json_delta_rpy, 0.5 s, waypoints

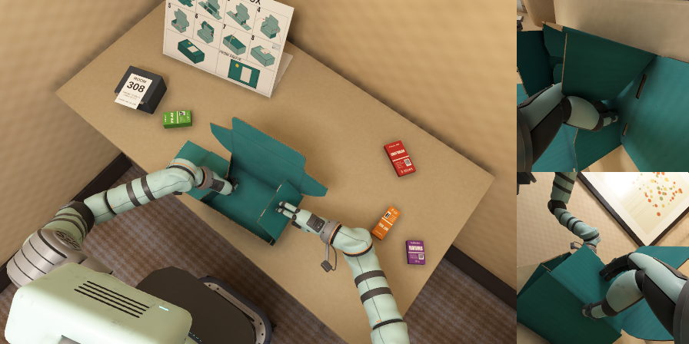R 442 -38 111, -1 65 -76, -1 76 65, 55, tips 13 5 105, 18 73 105, 3 73 105. L 461 176 25, 63 15 -77, -4 99 16, 0, tips 22 -33 104, 17 -41 104, 4 -37 101. Base. Camera 175 -142 1144, 30 22 -93, 57 -82 -1

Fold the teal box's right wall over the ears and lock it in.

{"right": {"position": {"x": 0.4, "y": 4.2, "z": -2.6}, "rotation": {"roll": -0.1, "pitch": 0.0, "yaw": 0.0}, "thumb": {"thumb_x": 0.1, "thumb_y": 0.1, "thumb_z": 0.0}, "index": {"index_x": 0.0, "index_y": 0.8, "index_z": 0.0}, "middle": {"middle_x": 0.0, "middle_y": 0.2, "middle_z": 0.0}}, "left": {"position": {"x": -0.4, "y": 0.9, "z": -1.2}, "rotation": {"roll": 0.3, "pitch": -4.3, "yaw": -0.1}, "thumb": {"thumb_x": -4.4, "thumb_y": -25.6, "thumb_z": -12.3}, "index": {"index_x": -0.1, "index_y": 13.4, "index_z": -6.9}, "middle": {"middle_x": 1.0, "middle_y": 11.8, "middle_z": -8.5}}}
